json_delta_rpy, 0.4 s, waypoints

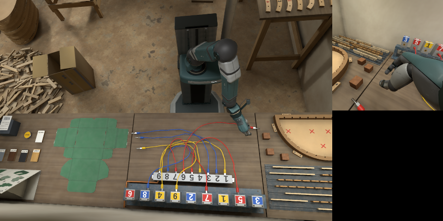R 450 300 136, 9 54 -84, 99 3 12, 12, tips 15 28 124, 15 66 125, 6 44 74. Base. Camera 811 -19 1388, -37 -14 -92, -2 99 -14

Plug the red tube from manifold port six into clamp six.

{"arm": {"position": {"x": -56.4, "y": 26.6, "z": -95.9}, "rotation": {"roll": 14.8, "pitch": 8.7, "yaw": -5.0}, "thumb": {"thumb_x": -0.1, "thumb_y": 0.2, "thumb_z": 0.0}, "index": {"index_x": -0.3, "index_y": -0.2, "index_z": 0.0}, "middle": {"middle_x": -0.1, "middle_y": 0.1, "middle_z": 0.0}}, "base": {"forward": 0.1, "left": 0.0, "turn_left": 0.0}}
